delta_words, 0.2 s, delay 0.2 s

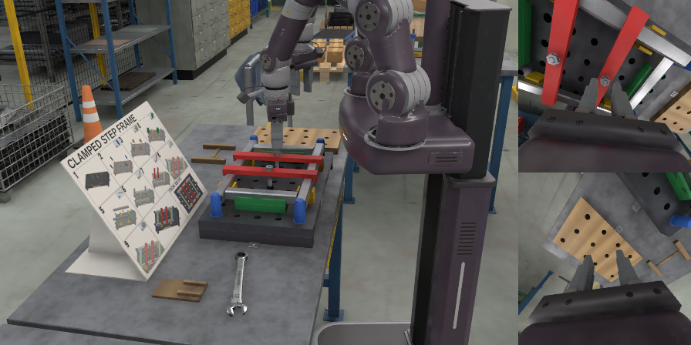R 119 464 1686, 0 100 0, -76 0 -65, 42. L 30 520 1373, 0 100 0, -3 0 100, 27. Base. Camera 643, -1 40 91, 100 3 0

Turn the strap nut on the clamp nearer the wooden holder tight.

R right 0 tipaway 0 L left 2 up 45 near 50 ccw 7 open 20 B500500500
